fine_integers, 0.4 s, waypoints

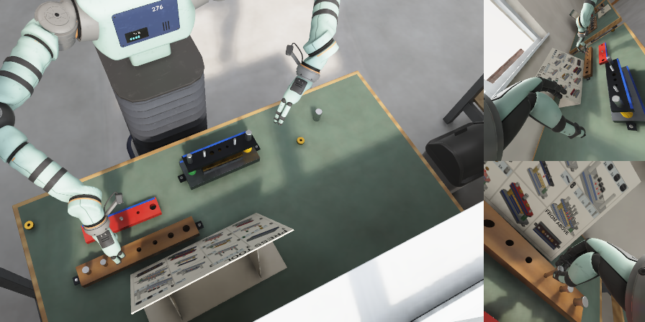R 594 -320 82, 0 0 -100, 100 0 0, 7, tips 13 28 104, 20 47 105, 6 47 105. L 470 250 264, 4 -17 -99, -59 79 -16, 69, tips 13 2 105, 20 -80 105, 5 -81 105. Base. Camera 976 -177 1229, -39 23 -89, 44 90 4
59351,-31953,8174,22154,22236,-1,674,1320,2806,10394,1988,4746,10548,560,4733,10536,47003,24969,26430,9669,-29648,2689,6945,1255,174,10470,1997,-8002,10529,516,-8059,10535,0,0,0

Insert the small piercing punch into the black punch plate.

57284,-26968,13991,21672,22751,-88,0,1374,3792,10077,1879,4245,10353,514,4217,10303,46977,24978,26439,9669,-29647,2694,6933,1241,257,10493,1998,-8096,10535,513,-8040,10535,10,5,0
